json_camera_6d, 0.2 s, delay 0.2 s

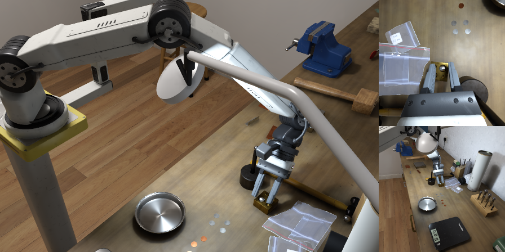R 165 154 821, -37 93 7, -83 -36 43, 25. Camera 669, 1 -78 -63
{"arm": {"position": [0.165, 0.154, 0.821], "rotation": [-0.426, -0.104, -0.899, -0.828, -0.357, 0.433], "gripper": 0.025}}

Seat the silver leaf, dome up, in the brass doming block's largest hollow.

{"arm": {"position": [0.165, 0.149, 0.818], "rotation": [-0.426, -0.104, -0.899, -0.828, -0.357, 0.433], "gripper": 0.026}}
